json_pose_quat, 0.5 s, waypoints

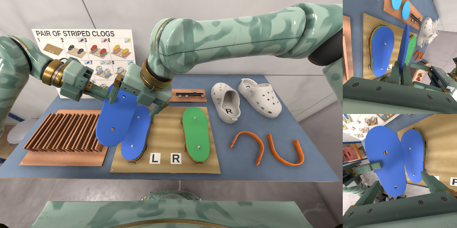R 393 112 189, 0 58 -82, 0 -82 -58, 110. L 435 196 179, 0 -73 -68, -1 -68 73, 6. Base. Head 0 55. Camera 180 0 457, 57 0 -82, 0 -100 0
{"right": {"position": [0.393, 0.112, 0.189], "rotation": [0.303, -0.953, -0.002, 0.000], "gripper": 0.110}, "left": {"position": [0.435, 0.196, 0.179], "rotation": [0.399, 0.917, -0.004, 0.002], "gripper": 0.006}, "base": [0.000, 0.000, 0.000], "head": [0.001, 0.960]}

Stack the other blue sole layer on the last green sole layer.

{"right": {"position": [0.393, 0.112, 0.190]}, "left": {"position": [0.438, 0.158, 0.173], "rotation": [0.461, 0.888, -0.002, -0.003], "gripper": 0.007}}
